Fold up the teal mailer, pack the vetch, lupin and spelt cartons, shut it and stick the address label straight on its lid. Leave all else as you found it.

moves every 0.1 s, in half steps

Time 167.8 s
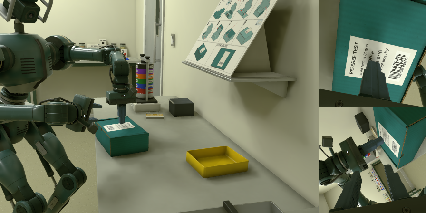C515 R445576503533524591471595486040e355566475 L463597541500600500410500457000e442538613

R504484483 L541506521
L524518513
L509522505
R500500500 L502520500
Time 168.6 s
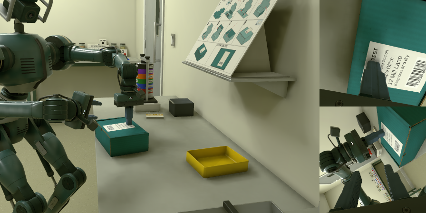C515 R446574501533524591471595486040e356564475 L469600544500600500410500457000e442539614

L466472482
L433476468
L421492464
L432504468
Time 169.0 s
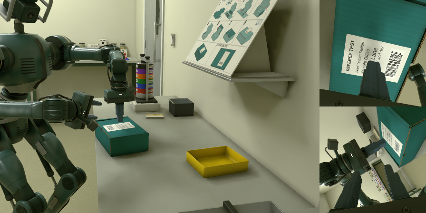C515 R446574501533524591471595486040e356564475 L460596540500600500410500457000e441537612

L453514478
L479520491
L494524497
L498524498
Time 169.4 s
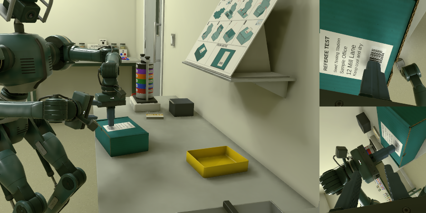C515 R446574501533524591471595485040e356564475 L452600536500600500410500457000e440539610

L500514500
hold
hold
R502500500500500500540 L502488500
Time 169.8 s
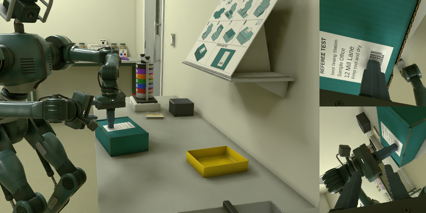C515 R446574501533524591471595485040e356564475 L451601536500600500410500457000e440539610

L500470502500500500510
L497446506
L494436515500500500522
L490444519
